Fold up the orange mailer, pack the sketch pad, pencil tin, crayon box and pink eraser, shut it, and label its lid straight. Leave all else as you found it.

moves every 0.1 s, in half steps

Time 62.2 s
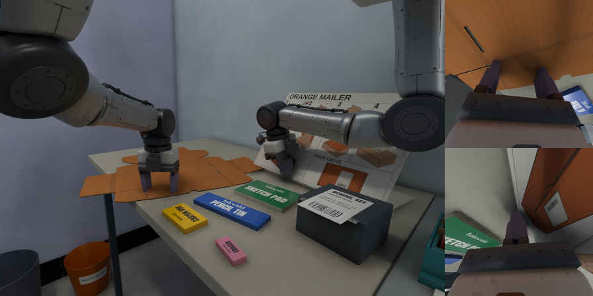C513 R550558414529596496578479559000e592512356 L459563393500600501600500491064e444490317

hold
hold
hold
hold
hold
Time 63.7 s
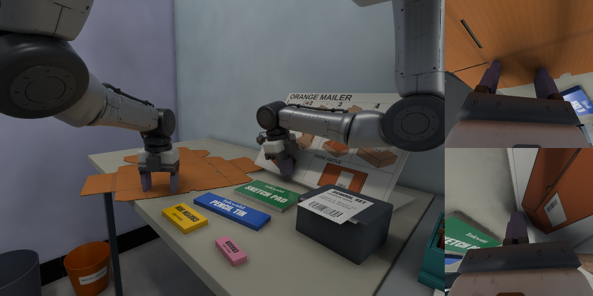C513 R550558414529596497578479559000e592512356 L459563393500600501600500491064e444490317

hold
hold
hold
hold
hold
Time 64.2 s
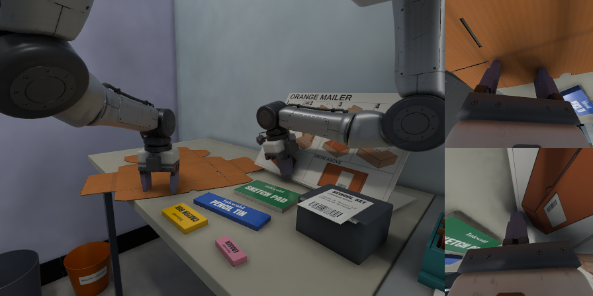C513 R550558414529596497578479559000e592512356 L459563393500600501600500491064e444490317

hold
hold
hold
hold
hold
hold
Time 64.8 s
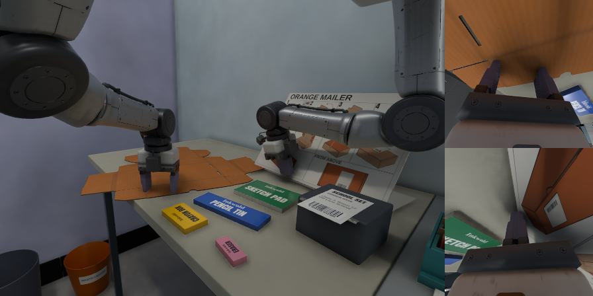C513 R550558414529596497578479559000e592512356 L459563393500600501600500491064e444490317

hold
hold
hold
hold
hold
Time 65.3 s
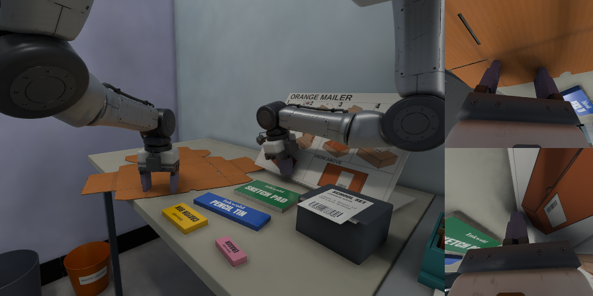C513 R550558414529596497578479559000e592512356 L459563393500600501600500491064e444490317

hold
hold
hold
hold
hold
hold
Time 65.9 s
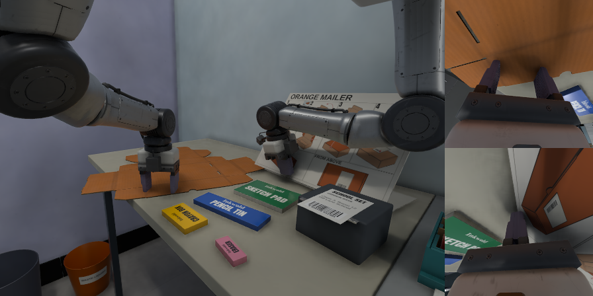C513 R550558414529596497578479559000e592512356 L459563393500600501600500491064e444490317

hold
hold
hold
R486490495 L500504500500500498503
R469480491502506500500 L500508500
R457474492507528504500 L500512498
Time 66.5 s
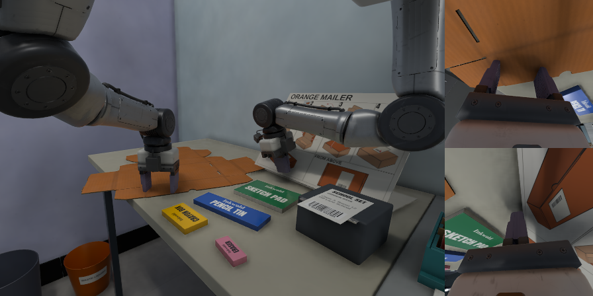C513 R546555413529596497580478556000e590512355 L458563393500600500600500491064e444490317

R458474496514552507500e462498489 L501516498
R460478506519568510500e471500499 L501518498
R463482517521574509500e481504515 L500522498
R467486531521576511500e478504520
R470492538519574512540e479504522
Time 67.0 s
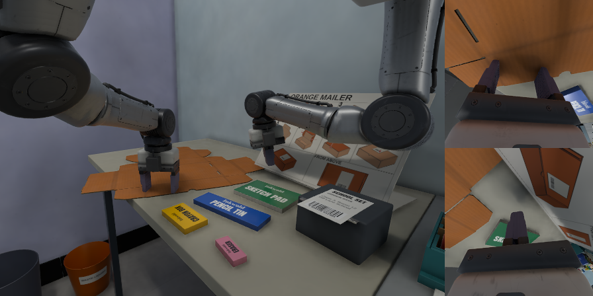C513 R536551417518598499598482496000e582512356 L459563393500600500600500491067e445490317

R474496544519574512540e479502524
R476498545521574509540e481502521
R479498547521576509540e483502523
R480498544521576511540e483504523
R481498546521574511540e483502521
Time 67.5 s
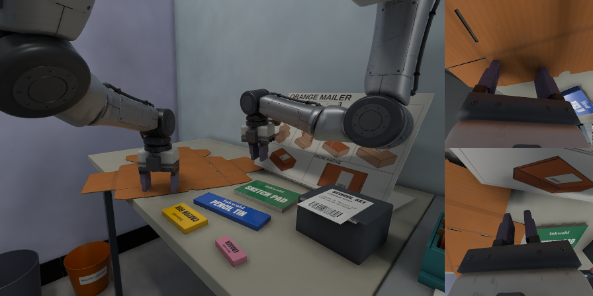C513 R530550428511599507575497434025e577512362 L459563393500600500600500491067e445490317

R481500546521574511540e483502523
R485502547521574511540e488500526
R493510545519572510540e489500521
R507522535514554507532e492500510
R516530523509532504500
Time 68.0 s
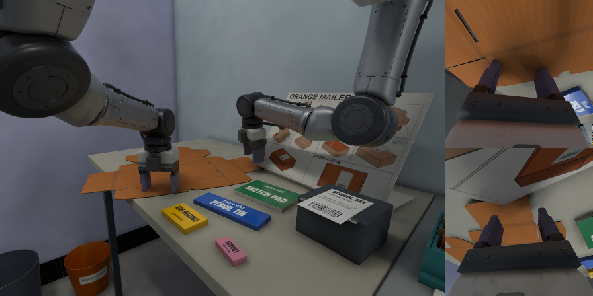C513 R528553439510598517527513405070e574512367 L458563393500600500600500491067e445490317

R517522510505514503500
hold
hold
hold
hold
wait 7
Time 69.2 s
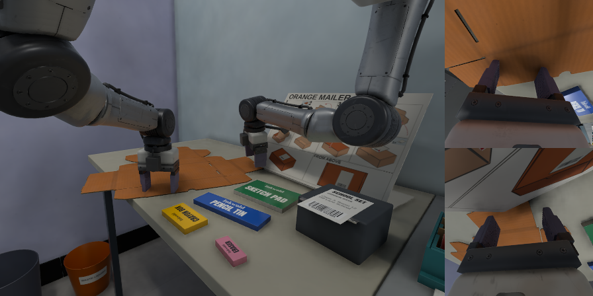C513 R529555440509598518523515404080e574513366 L458563394500600500600500491067e445490317

hold
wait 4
R500502500 L503522495
R499508502502498500500
R495518505504496501500
R500526508
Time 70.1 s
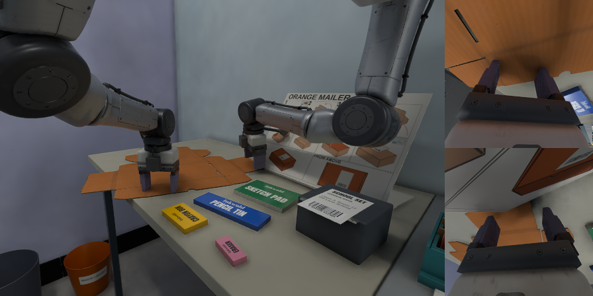C513 R528557440509598520525517405080e574513367 L458563394500600500600500491067e445490317

R504528507500498500500
R505518505
R502508501
hold
R502500500500500500490
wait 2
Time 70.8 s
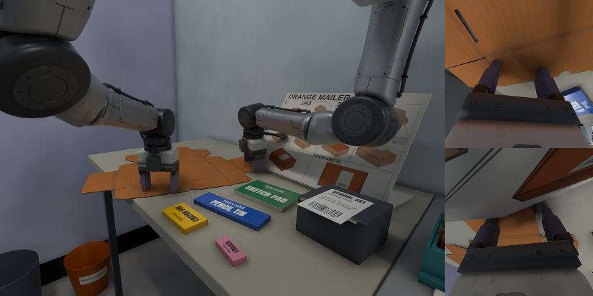C513 R528561441509598519525517405080e575513368 L458563394500600500600500491067e445490317

hold
hold
hold
R504500499500500500460
R504500499500500500460
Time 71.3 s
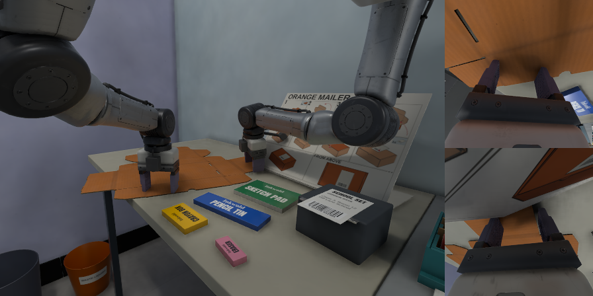C513 R528561441509598519526517405064e575513368 L458563394500600500600500491067e445490317

R504500499500500500460
R504504499502502500460
R503504497500502500460
R503502495500500500465
hold
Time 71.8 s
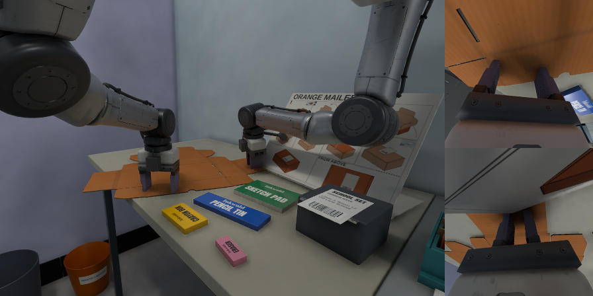C513 R528561442508598520526517405017e575513368 L459563394500600500599500489067e445490317

hold
R504502499
hold
hold
hold
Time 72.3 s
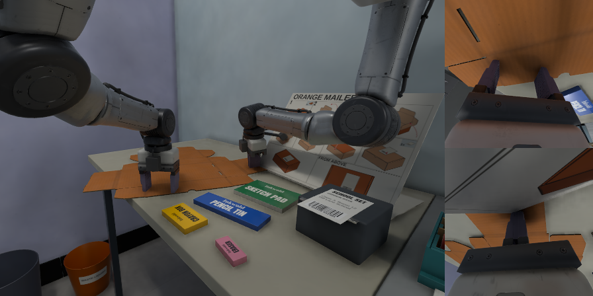C513 R528561441508598520526517405000e575513367 L458563394500600500599500490067e445490318

hold
hold
hold
hold
hold
